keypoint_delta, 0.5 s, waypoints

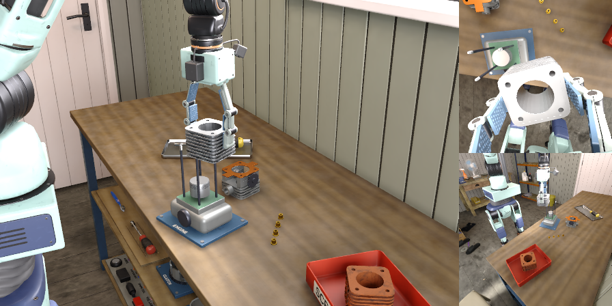R -51 407 1007, -1 100 0, 79 0 -61, 83. Base. Camera 680, -1 41 91, 100 3 0

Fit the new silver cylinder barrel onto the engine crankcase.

R464509588524499502477499502
